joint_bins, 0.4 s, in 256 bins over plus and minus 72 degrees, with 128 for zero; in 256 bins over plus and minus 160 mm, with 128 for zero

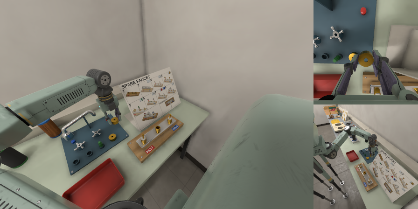R joints -36 109 84 105 71 91 -72, 677 -155 101, 1 0 -100, 4 -100 0, 37. Torso joints 602. Base. Camera 219 -58 534, 57 -53 -63, -68 -74 0

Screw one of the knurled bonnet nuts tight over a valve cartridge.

128 130 115 146 120 132 76 60 128 128 128 128
